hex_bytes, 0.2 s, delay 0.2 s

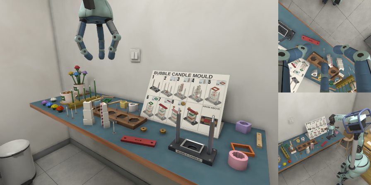R -116 6 462, 0 100 0, -90 0 43, 49, tips 0 -39 147, 26 15 147, -25 15 147. Base. Camera 1174, 0 26 97, 100 2 0

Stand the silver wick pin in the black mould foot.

800800800800800800CD28008008007D27E37ED82E7E37EDA629297FB
